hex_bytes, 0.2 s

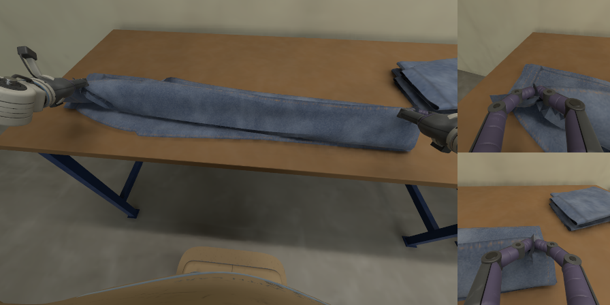R 443 304 333, 25 43 87, 96 0 -28, 0, tips 0 -9 143, 0 7 143. L -442 316 468, -22 43 88, 97 0 25, 0, tips 0 10 145, 0 -5 144. Base. Head 6 54. Camera 1212, 0 81 58, 100 0 0

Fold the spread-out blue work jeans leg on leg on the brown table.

745804802800800800FFF8008008008008008007707EF7F28008117FBFFF800800800800800800800800800800800
